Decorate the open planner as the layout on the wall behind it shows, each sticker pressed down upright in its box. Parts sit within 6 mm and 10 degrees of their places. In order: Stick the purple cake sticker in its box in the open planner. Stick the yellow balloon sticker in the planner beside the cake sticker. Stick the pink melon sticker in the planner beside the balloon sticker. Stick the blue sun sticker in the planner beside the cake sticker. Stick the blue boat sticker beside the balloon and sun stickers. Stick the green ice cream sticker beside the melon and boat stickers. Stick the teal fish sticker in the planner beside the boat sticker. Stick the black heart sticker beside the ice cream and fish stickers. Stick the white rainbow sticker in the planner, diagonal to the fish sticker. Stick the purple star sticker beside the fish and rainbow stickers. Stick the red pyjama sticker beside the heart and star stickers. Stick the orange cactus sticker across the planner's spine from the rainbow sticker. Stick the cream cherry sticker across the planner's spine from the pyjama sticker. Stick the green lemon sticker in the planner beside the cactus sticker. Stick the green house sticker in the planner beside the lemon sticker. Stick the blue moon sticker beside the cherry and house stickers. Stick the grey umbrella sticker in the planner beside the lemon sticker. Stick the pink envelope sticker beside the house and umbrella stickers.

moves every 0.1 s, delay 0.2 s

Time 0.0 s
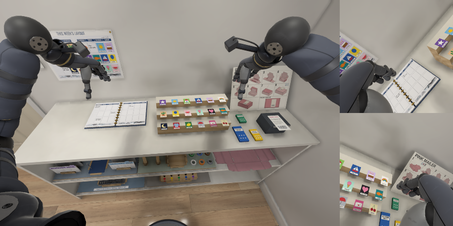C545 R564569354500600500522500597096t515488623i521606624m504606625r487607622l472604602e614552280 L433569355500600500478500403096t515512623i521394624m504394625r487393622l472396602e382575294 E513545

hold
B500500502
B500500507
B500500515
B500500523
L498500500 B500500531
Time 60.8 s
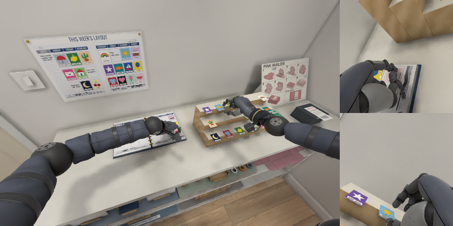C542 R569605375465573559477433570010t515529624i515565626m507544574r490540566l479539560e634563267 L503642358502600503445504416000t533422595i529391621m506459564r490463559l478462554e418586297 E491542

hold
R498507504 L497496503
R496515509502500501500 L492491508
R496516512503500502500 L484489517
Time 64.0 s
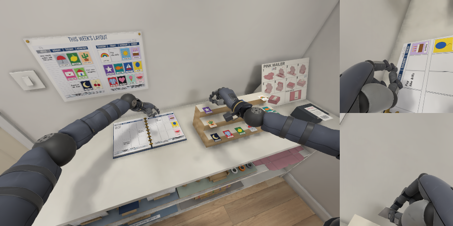C542 R550598385463568563483428568000t516543623i517554624m507545563r490541557l478541551e628568279 L471638391502600503446503416000t533422595i529390621m506459564r490463559l478462554e422580300 E491542

R454521512
R454522511501502502500
R455525509e465525524
R456526508500502502500e463524521
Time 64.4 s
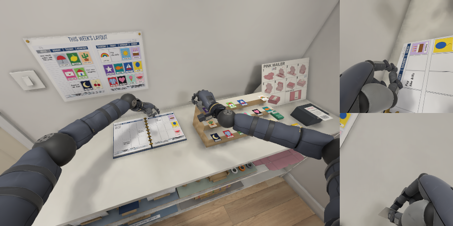C542 R529606391463567564486428568000t516543623i517554624m507545563r490542556l478541551e615577294 L471638392501600503446503416000t533422595i529390621m506459564r490463559l478462554e422580300 E491542

R457528508500502502500e462525517
R458531507501502502500e460527513
R461534506501502502500
R463535505500502502500
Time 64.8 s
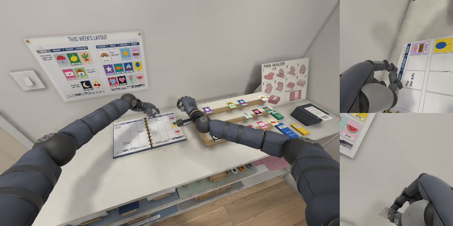C542 R510618395463566566491427568000t516543623i517554624m507545563r490542556l478541551e599588303 L471638392502600503446503416000t533422595i529390621m506459564r490463559l478462554e422579300 E491542

R470533503500502502500
R479530501
R490523500501501501500e482512498
R497517500e491506499
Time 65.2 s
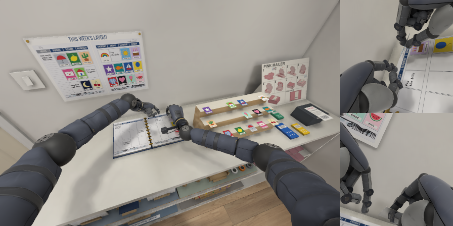C542 R496632397463564567495427568000t516543623i517554624m507545563r490542556l478541551e582600306 L471638391502600503446503416000t533422595i529390621m506459564r490463559l478462554e422579300 E491542

R501513498
R501512496
R501509496
R501507497
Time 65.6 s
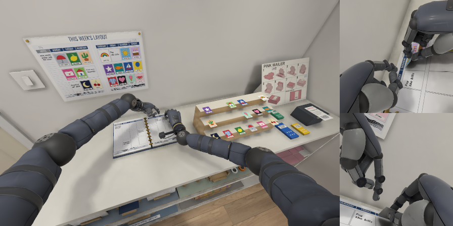C542 R494640397462564567496426567000t516543623i517554624m507545563r490542556l478541551e577604305 L471638391502600503446503416000t533422595i529390621m506459564r490463559l478462554e422579300 E491542

hold
hold
R500500500
hold
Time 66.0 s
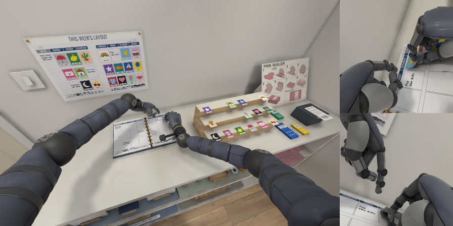C542 R494642396462564567496426567000t516543623i517554624m507545563r490542556l478541551e576605303 L471638392502600503446503416000t533422595i529390621m506459564r490463559l478462554e422579300 E491542

hold
L505502501
L512504502
L518507502e516499504
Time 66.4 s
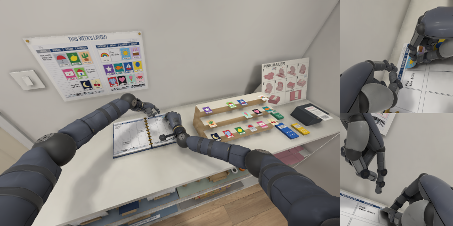C542 R495642396462564567496426567000t516543623i517554624m507545563r490542556l478541551e576605303 L471638392502600503446503416000t533422595i529390621m506459564r490463559l478462554e422579300 E491542

L520510501
L516511500
L512512499
L505513499
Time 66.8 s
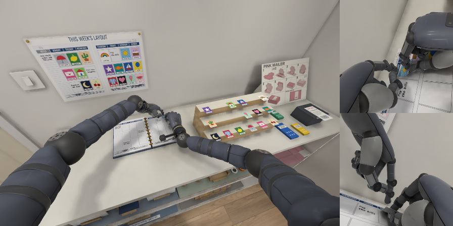C542 R494642396462564567496426567000t516543623i517554624m507545563r490542556l478541551e576605303 L478641392502600503446503416000t533422595i529390621m506459564r490463559l478462554e428580301 E491542

L499515497
L493515495
L490518493
L490518494
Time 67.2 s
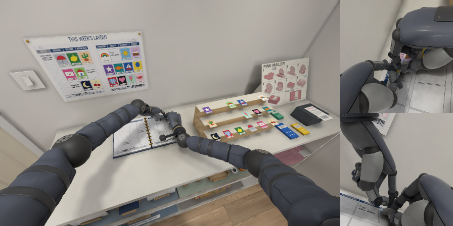C542 R495643396463564567496426567000t515543624i517554624m507545563r490542556l478541551e576605304 L481647392502600504446505416000t533422595i529388621m506459564r490463559l478462554e431583301 E491542

Li498505502
Li496511505
Li496513506
Li495515507
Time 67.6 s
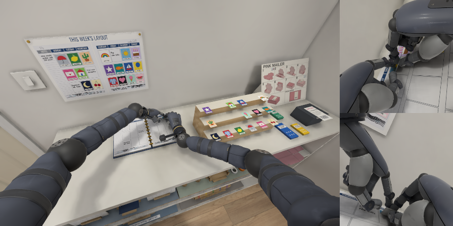C542 R495643396463564568495426567000t515543624i517554624m507545563r490542556l478541551e576605304 L479649391505600506445508417000t533422595i532380616m506459564r490463559l478462554e427585300 E491542

L495512498i495517507
L494514497i494518507
Li494519508
Li494520508
